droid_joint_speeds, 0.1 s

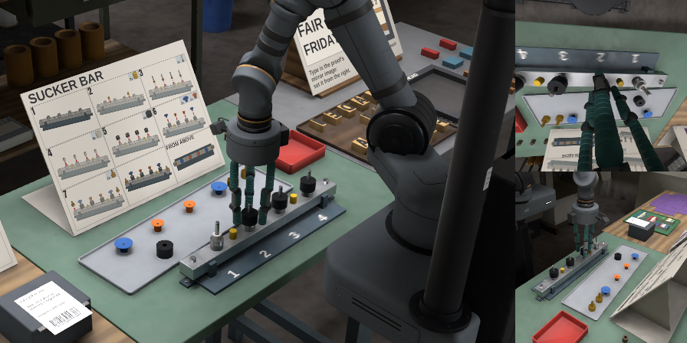R joints 32 -54 25 135 -6 23 152, 440 21 82, 0 0 -100, -71 70 0, 42. Torso joints 822. Camera -469 1064 1046, 55 -64 -53, -74 -67 5

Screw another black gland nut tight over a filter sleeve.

[0.11, -0.18, 0.05, -0.11, -0.05, 0.07, -1.89, 0.67, 0.000]
